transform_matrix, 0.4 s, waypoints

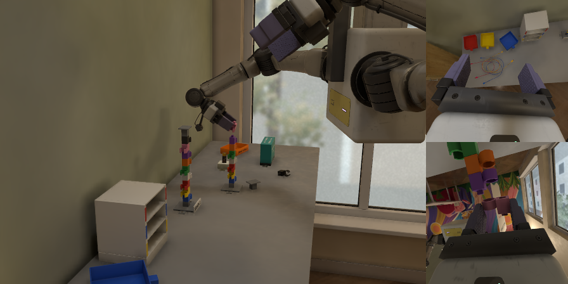R 368 -528 261, -81 16 -57, -23 -97 4, 47. L 324 388 607, 76 -16 -63, -40 -88 -26, 94. Base. Camera 419 1217 643, 1 -97 -25, -100 -1 0
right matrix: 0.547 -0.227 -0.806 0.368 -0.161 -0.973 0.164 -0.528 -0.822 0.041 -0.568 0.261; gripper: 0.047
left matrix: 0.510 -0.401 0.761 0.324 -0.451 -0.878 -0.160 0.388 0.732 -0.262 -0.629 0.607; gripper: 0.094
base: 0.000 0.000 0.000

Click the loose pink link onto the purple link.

right matrix: 0.359 -0.239 -0.902 0.374 -0.094 -0.971 0.219 -0.493 -0.929 0.006 -0.371 0.256; gripper: 0.039
left matrix: 0.510 -0.401 0.761 0.325 -0.451 -0.878 -0.160 0.388 0.733 -0.262 -0.628 0.607
